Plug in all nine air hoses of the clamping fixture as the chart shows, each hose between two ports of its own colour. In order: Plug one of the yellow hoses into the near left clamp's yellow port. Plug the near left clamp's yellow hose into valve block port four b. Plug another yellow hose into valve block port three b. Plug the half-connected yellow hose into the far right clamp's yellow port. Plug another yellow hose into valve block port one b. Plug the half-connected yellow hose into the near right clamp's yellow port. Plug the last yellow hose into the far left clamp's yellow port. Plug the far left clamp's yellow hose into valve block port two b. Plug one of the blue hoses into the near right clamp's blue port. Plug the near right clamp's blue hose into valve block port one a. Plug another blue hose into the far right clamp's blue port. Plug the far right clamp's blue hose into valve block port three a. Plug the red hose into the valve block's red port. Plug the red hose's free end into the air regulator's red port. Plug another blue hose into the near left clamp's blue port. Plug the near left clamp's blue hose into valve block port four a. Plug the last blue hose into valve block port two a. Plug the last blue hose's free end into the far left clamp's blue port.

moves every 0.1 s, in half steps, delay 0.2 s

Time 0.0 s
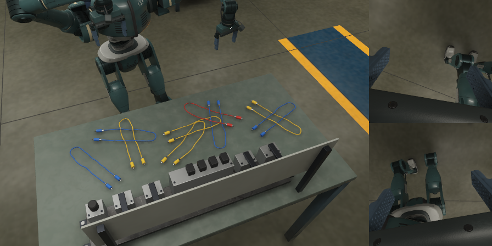C552 R427679497500600500418500443110e354640488 L555739572499600500418499443110e542692645

hold
R500496500 L500496500
R500482500e500482500 L500482500e500482500
R500466500e500464500 L500466500e500464500
R500452500e500454500 L500452500e500454500
R500446500e503454501 L500446500e500456500
R500450500e501456502 L500450500e500458500
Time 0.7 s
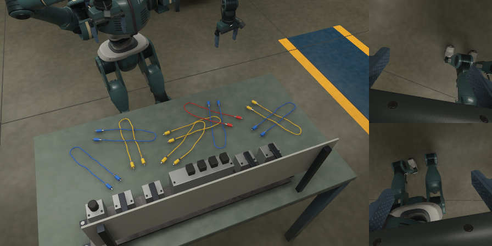C552 R427673497500600500418500443110e354634488 L555733572499600500418499443110e542686645

R500454500e500456500 L500456500e500458500
R500458500e500458500 L500458500e500458500
R500460500e500458500 L500458500e500458500
R500464500e500460500 L500462500e500458500
R500472500e497462497 L500474500e499458503
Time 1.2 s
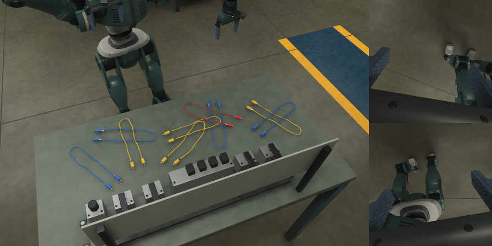C552 R427661497500600500418500443110e354623488 L555721572499600500418499443110e542675645

hold
R500498500
hold
hold
hold
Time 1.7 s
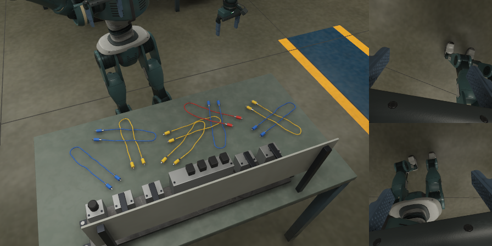C552 R427657497500600500418500443110e354618488 L555718572499600500418499443110e542670645

B501500499
B508499495
B520497488
L501500497 B534495480
B547493473
B556491468
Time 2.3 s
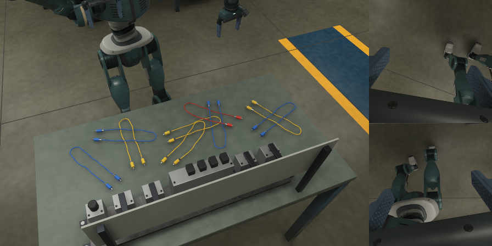C552 R427657491501600499416500446110e354618484 L558717562499600500416499446110e547669635

B562490464
B564489461
B563489462
B560490464
B554491468
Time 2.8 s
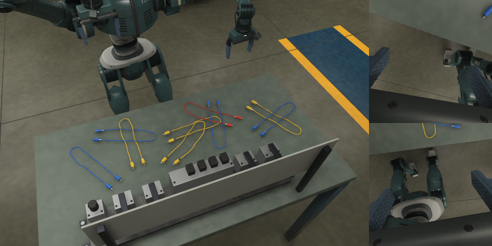C552 R428657461500600500410500457110e355618464 L567717514499600500410499457110e565670589

B544493474
B532495481
B518497489
hold
hold
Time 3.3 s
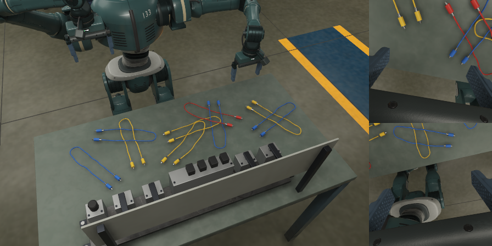C552 R426658441500600500406500465110e353618451 L569718483499600501406499465110e573670558

hold
hold
hold
hold
hold
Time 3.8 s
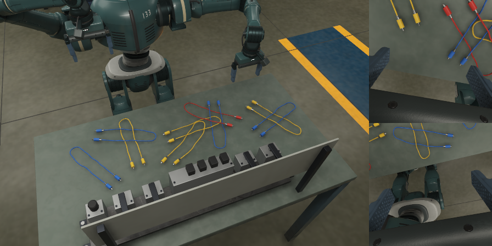C552 R426657442500600500406500465110e353618451 L568717483499600500406499465110e573670558

hold
R503500501
R508502504503502497500
R513506508506506494500
R521508512511508490500
R529510517516512486500
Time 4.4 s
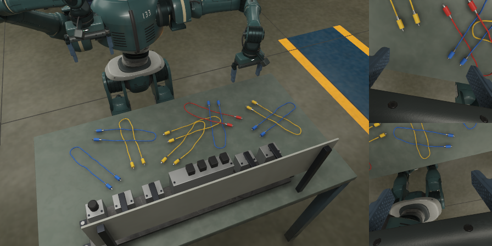C552 R427658442502600501406502466110e353618450 L569717483499600500406499465110e573670558

R537510521519516483500
R543510527525520481500
R552508533531524479500
R557504535536528477500
R564498537545532476500e503528473
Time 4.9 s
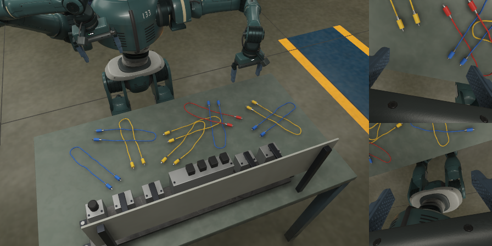C552 R435660447515598514404518479110e354621448 L569717483499600500406499465110e573669558

R568490538551538476500e503534471
R572482536556542478500e503534471
R573472532565548479500e502536474
R574462523572550483500e502538474
R574454510580554487500e502542474
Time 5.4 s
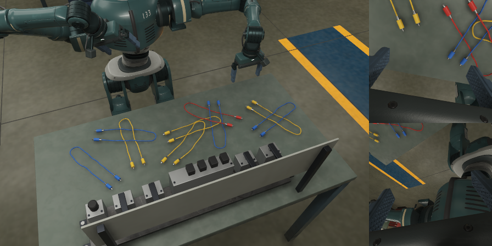C552 R454658457546577544411538526110e355629440 L568717483499600500406499465110e573669558

R573446496588556491500e500544475
R570444476597560494500e498548475
R564446454605560497500e497552478
R558454431611560502500e497554480
R551466408618560505500e495560480
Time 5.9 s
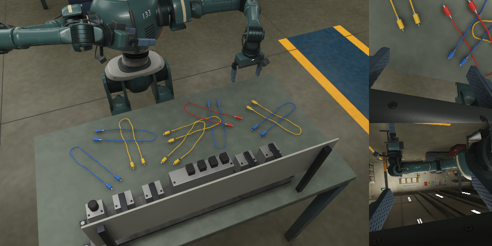C552 R472645456578530555442501582110e355640434 L569717483499600500406499465110e573669558

R541486388625560507500
R530512373628558508500
R518542362631558511500
R506574358636558512500
R490604364636560512500
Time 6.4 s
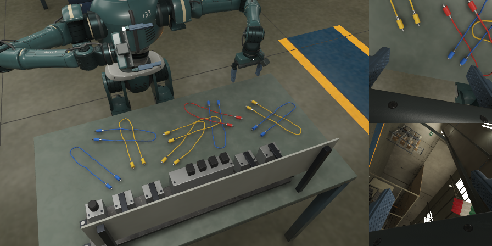C552 R483642429598492516485416552110e354654430 L568717483499600500406499465110e573669558

R480630376634562513500e501558496
R474646390631564511500e506546494 Le500500500
R475646411622564508500e518538490
R477638428610564506500e529530486
R476626445597566504500e533528484
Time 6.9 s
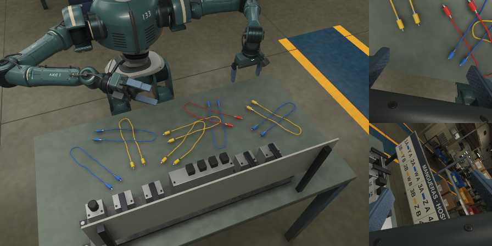C552 R479672397591516462491419443110e355667428 L568717483499600500406499465110e573669558

R477612457585568502500e541524484
R474604469577568501500e539518484
R469598479570570499500e540516486
R466590488561572500500e542518487
R465580497553572500500
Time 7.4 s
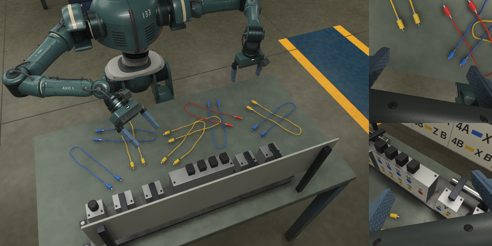C552 R472703385562556445445481419110e365674424 L568718483499600500406499465110e573670558

R463574504546572503500
R465566508539570503500e542518492
R466556512531568504500e540512492
R467546514525566504500e540512494
R470538517518562504500e537512496
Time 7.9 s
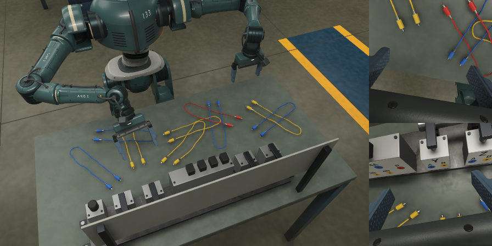C552 R463723385526580446406508466110e375679422 L569717483499600500406499465110e573670558

R472530518515560505500
R475526519510554505500
R477518519506550506500
R479514518504546505500
R481510517502540506500
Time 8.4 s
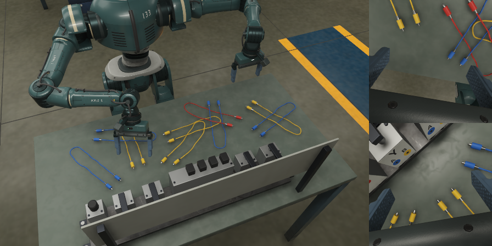C552 R456731390496588452402506520110e384682421 L569717483499600500406499465110e573669558

R482508515500536506500e525504500
R486506513500532506500e521500499
R489504512498526505500
R491502512497520503500
R493502509499514503500
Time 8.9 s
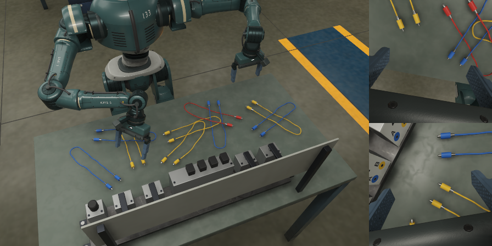C552 R451734394476588459414501552110e390684421 L569717483499600500406499465110e573670558

R494500506499510503500
R497500503501506502500
hold
R500500500500500500500
hold
